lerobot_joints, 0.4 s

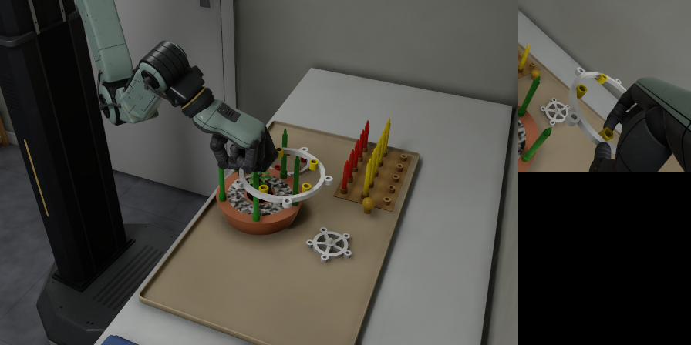R joints 29 19 114 26 -97 -31, 609 -171 243, 11 0 -99, 97 22 11, 9, tips 22 36 128, 24 74 131, 8 54 76, -14 52 68. Torso joints 691. Base. Camera 1055 -924 907, -39 70 -60, 87 49 0
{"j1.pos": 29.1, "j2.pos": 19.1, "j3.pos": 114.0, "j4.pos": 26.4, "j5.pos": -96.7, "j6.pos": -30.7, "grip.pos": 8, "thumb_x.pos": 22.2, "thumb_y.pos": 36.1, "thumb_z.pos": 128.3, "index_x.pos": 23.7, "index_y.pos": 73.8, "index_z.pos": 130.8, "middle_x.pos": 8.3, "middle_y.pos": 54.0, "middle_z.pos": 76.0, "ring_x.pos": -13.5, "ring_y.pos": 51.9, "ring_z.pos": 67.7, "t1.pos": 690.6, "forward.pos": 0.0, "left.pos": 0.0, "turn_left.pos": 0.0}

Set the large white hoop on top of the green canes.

{"j1.pos": 20.9, "j2.pos": 6.7, "j3.pos": 131.7, "j4.pos": 17.1, "j5.pos": -96.8, "j6.pos": -18.4, "grip.pos": 0, "thumb_x.pos": 22.5, "thumb_y.pos": 40.5, "thumb_z.pos": 126.4, "index_x.pos": 24.9, "index_y.pos": 66.8, "index_z.pos": 127.3, "middle_x.pos": 8.3, "middle_y.pos": 54.1, "middle_z.pos": 75.9, "ring_x.pos": -13.5, "ring_y.pos": 51.2, "ring_z.pos": 68.0, "t1.pos": 690.6, "forward.pos": 0.1, "left.pos": 0.0, "turn_left.pos": 0.0}
